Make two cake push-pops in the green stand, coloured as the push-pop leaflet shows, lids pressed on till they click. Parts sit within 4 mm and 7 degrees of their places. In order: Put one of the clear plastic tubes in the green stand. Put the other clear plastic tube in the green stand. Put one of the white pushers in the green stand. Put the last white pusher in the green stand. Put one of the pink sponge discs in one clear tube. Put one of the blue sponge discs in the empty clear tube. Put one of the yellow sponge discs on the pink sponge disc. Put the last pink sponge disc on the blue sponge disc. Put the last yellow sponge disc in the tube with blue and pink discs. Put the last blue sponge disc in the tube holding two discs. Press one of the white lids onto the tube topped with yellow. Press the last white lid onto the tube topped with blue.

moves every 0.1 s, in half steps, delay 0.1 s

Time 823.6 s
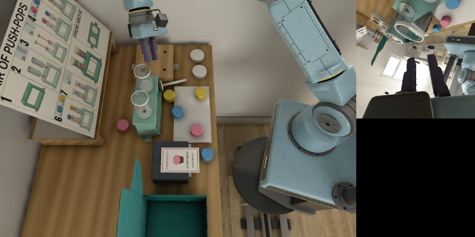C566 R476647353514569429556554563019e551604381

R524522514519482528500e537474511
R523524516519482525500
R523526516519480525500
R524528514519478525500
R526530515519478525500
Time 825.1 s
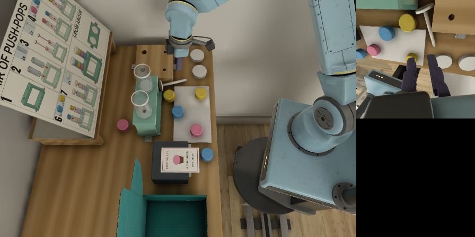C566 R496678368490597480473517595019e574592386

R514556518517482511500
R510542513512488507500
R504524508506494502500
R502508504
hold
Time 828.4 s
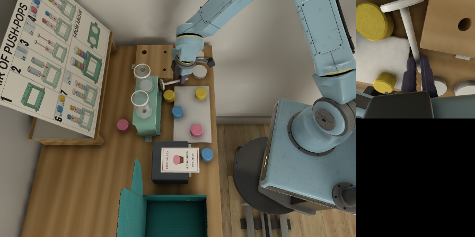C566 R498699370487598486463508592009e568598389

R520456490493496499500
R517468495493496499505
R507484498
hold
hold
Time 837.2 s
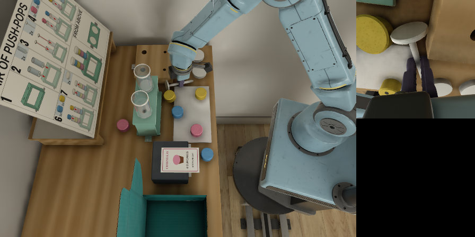C566 R496703368494600495469503595008e551589362

R500500500
hold
R501492498
R502478497
R505464497
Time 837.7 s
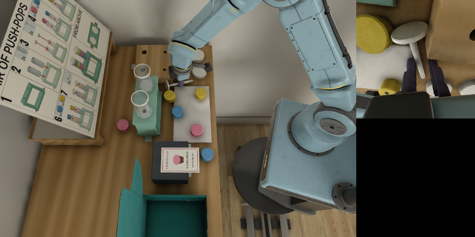C566 R496702368493600495469503595019e552588362

R507456498497500500500
R512458501492496504500
R519470505487490507500
R521484506484488508500
R518490504485490506500
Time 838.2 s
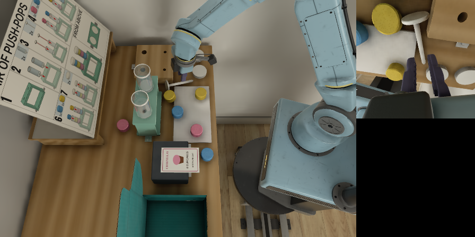C566 R499693368490599488464508593019e562584366

R510494503491494505500
R504496501
hold
hold
hold
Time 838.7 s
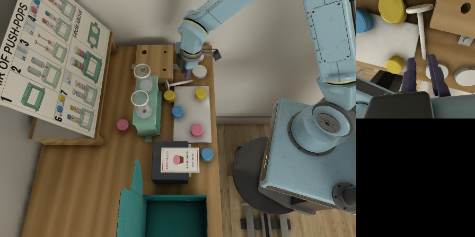C566 R501691368488598482460512591019e565584369

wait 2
R500502500
hold
R502502501
hold
R500500500
R498502499
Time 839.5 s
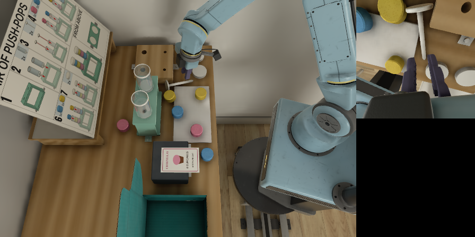C566 R501692368488598482460512591019e565584369

R497506498504504498500
R497510495509506495503
R493518489517510491500
R490524490521512489500
R490520490519510492500
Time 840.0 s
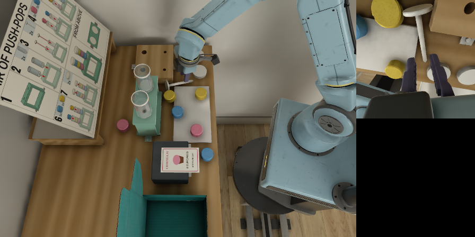C566 R500696366493600493467504594022e557584361

R495512493514508496500
hold
R498502499502502497500
hold
R500502500500500500500
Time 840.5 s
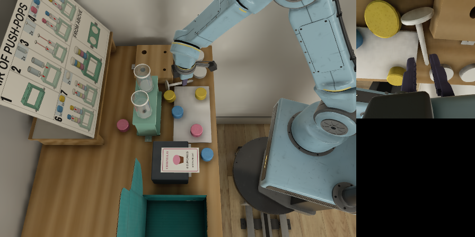C566 R499697366496600500471499596022e553584356

hold
hold
R493508499
R486518499500500503500
R480526500500498503500
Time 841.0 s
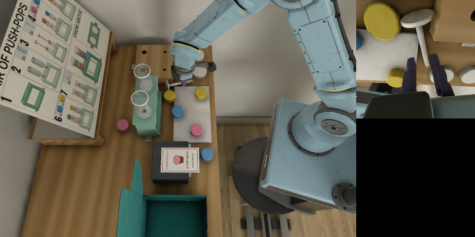C566 R498699366495600500471499596022e552585357

R480524502
R483518505
R489510507
hold
hold
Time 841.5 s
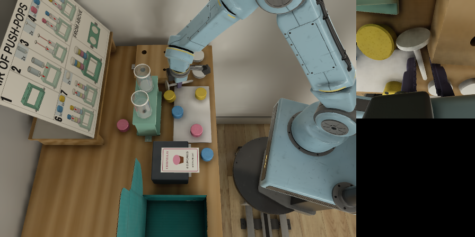C566 R494703367494600500470499595022e548589358

R500500500500498500484
hold
R499500502
hold
hold
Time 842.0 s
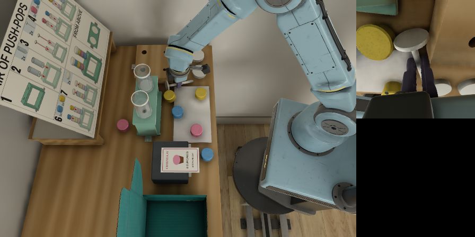C566 R494703367494600500469499595008e548589358

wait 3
R503482500502502501500
R504464498
R508448493501500498500
R507438495500496497500
R493436515
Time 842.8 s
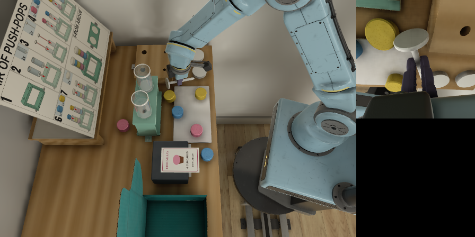C566 R495695366495600501470498595008e554583355

R476444540
R450468557
R429490564499500502500
R419510564
R423524556500502503500
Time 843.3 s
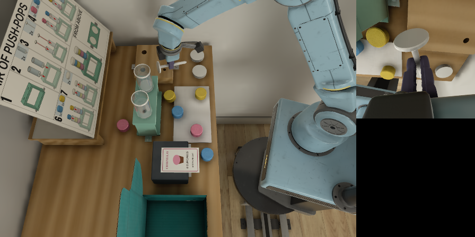C566 R483685379494600500468498595008e550590362

R434528542
R452528529499500502500
R476526514
R491526505500500503513
R497516500
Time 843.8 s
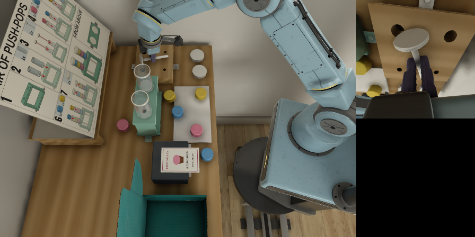C566 R470693387493600499469499595008e541601367

hold
hold
hold
hold
R497494498502500494500
R495486493504500485500
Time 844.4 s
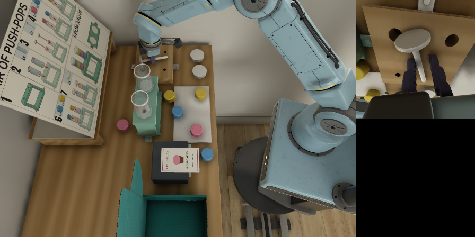C566 R470694387493600499469498595021e541601366

R490478487506500477500
R487470484506502469500
R484464482509502466500
R482464481508502463531
R479466481508500463500
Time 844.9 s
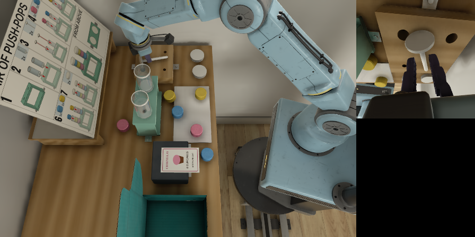C566 R467686383518598506470500595021e530609357

R478470483507498465500
R481476485505498474500
R486484489504498482500
R494492495
R498498496501500496500
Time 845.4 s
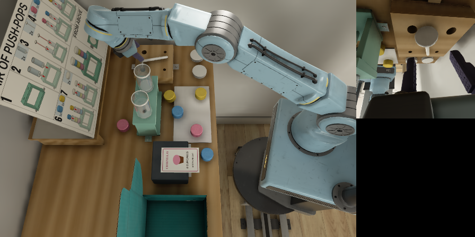C566 R462680380540591511469503595052e519623350

R503500500500500497500
hold
R499500502
hold
hold
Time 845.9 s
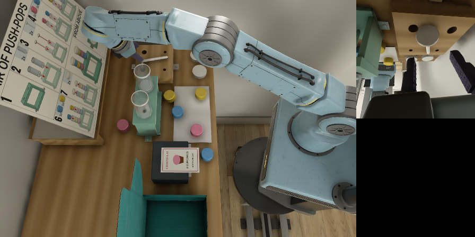C566 R462680379541590511469503595052e519624350

R503516500
R504532498501500498500
R502540501
R500538503
R499536504
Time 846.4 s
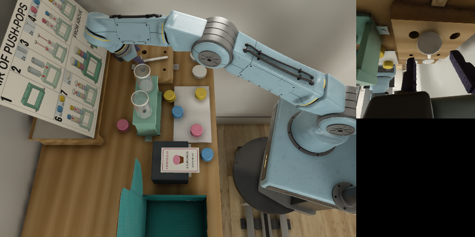C566 R463686379542590511469503595052e518626351

R498532503
R499520502
hold
hold
R500500500498500499485
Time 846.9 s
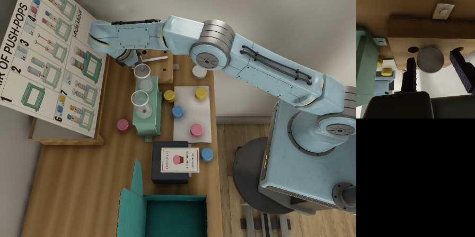C566 R463691380542590511469503595052e517628351

hold
R500500503
hold
R500500500502500501493
hold
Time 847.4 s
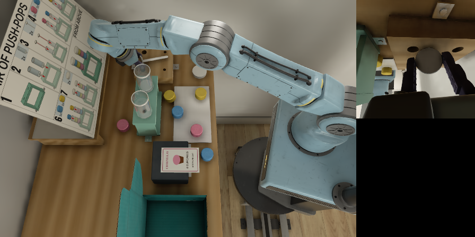C566 R463691380543590511469504595040e517629351

R500500500500500500500
R500500500
hold
hold
hold
R500482500499500502500
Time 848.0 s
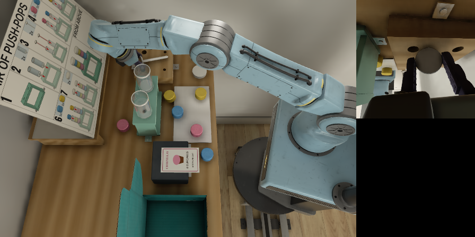C566 R463691380542590511469503595040e517628351

R500462497493498505500
R502442491487496513500
R504432485481494521500
R507422475476492527500
R511424470475490529500
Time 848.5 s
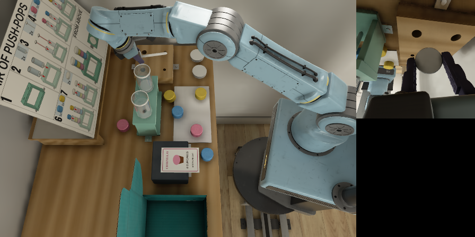C566 R463678378531595502465510593040e526613354

R513424464476490527500
R515422461475490529500
R518422458477490530500
R519424456477490530500
R517426455479492530500
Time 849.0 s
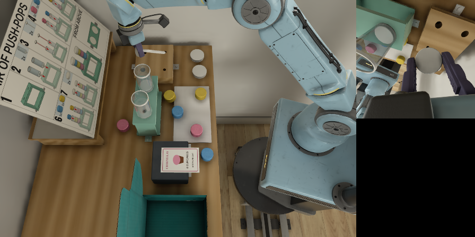C566 R467657367505598482452518586040e544591356

R519426456479492530500
R520424452478490531500
R520426452480490532500
R518430451481492531500
R517434450481492531500
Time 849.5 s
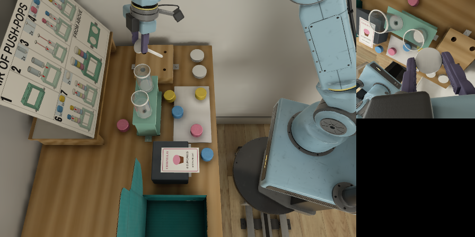C566 R472637354480591464439518578040e563577354

R514440447481492534500
R512446446481492534500
R506458444484492533500
R499474436484492533500
R490500426483494535500
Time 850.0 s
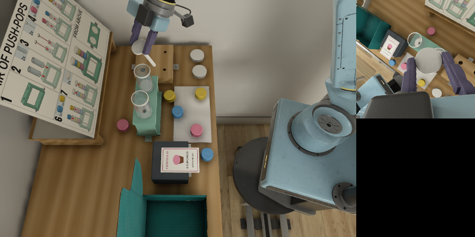C566 R475623339458574448429509570040e576570350

R481526424484494533500
R483550441489496524500
R490564464493498515500
R495574483
R498580496
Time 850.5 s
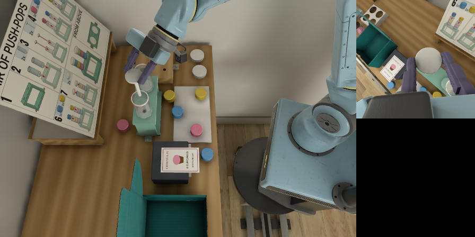C566 R472633324445557439425500567040e574572355

R500568500
R500548500
R500526500
R500510500
hold
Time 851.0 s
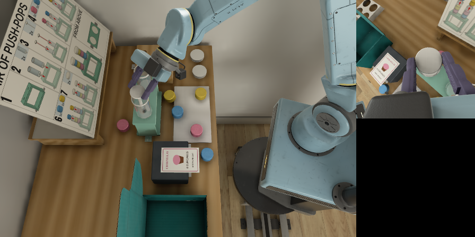C566 R472647324445557439426500567040e570576361

hold
R500510500498500499500
R500522500497500498500
R500528500
R500526500498500499510e487510507
